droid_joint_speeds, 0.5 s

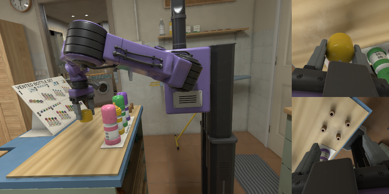R joints 146 72 55 125 73 119 -125, 381 -280 211, 0 0 -100, -72 -69 0, 94. L joints 115 34 68 103 -43 -93 62, 484 104 117, 0 0 -100, -48 -88 0, 57. Torso joints 729. Base. Camera 137 784 344, 10 -97 -23, -99 -8 -8

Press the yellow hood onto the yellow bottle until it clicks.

[0.00, 0.00, 0.00, 0.00, 0.00, 0.00, 0.00, 0.00, 0.40, 0.09, 0.10, 0.39, 0.39, -0.17, 0.32, 0.51, -0.002, 0.000, 0.000, 0.000]
